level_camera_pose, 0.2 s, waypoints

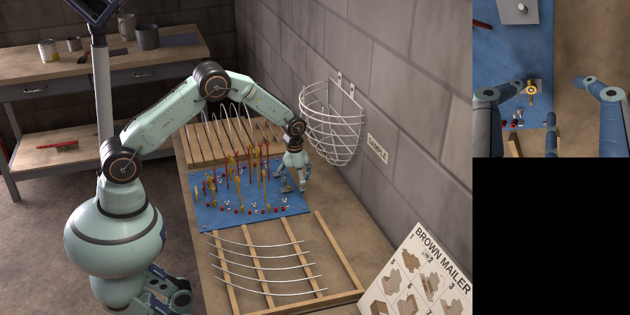R 158 1024 1448, 7 100 2, 95 -6 -31, 80, tips 0 -48 147, 41 24 147, -41 24 147. Base. Camera 1871, -4 53 85, 100 7 0
R540756612507600502595494469080t500500500i500500500m500500500 B500500500

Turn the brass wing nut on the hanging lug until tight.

R544755612515599502594487468080t500499499i501500500m499500500
